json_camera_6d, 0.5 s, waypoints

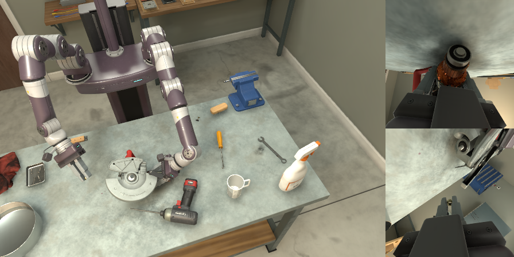R -405 179 1056, 54 83 14, 84 -51 -20, 13. L -169 213 1209, -74 53 40, 12 70 -70, 62. Base. Camera 2007, -3 -62 -78
{"right": {"position": [-0.405, 0.179, 1.056], "rotation": [0.096, -0.229, 0.969, 0.837, -0.508, -0.203], "gripper": 0.013}, "left": {"position": [-0.169, 0.213, 1.209], "rotation": [0.658, 0.473, 0.586, 0.122, 0.701, -0.703], "gripper": 0.062}, "base": [0.000, 0.000, 0.000]}

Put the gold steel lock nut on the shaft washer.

{"right": {"position": [-0.380, 0.186, 1.080], "rotation": [-0.154, 0.052, 0.987, 0.381, -0.918, 0.108], "gripper": 0.000}, "left": {"position": [-0.170, 0.214, 1.209], "rotation": [0.655, 0.469, 0.592, 0.127, 0.704, -0.699], "gripper": 0.052}, "base": [0.000, 0.000, 0.000]}
